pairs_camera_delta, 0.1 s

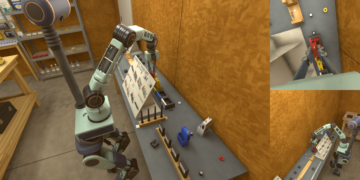R 143 -146 1161, 11 79 60, 95 -25 17, 20. Base. Camera 1590, -9 -79 -61

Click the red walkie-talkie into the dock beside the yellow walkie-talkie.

position x=+1 y=+9 z=+7 rotation rx=+0.0 ry=+0.0 rz=+0.0 grip=-20 | base forward=+0 left=+0 turn_left=+0.0
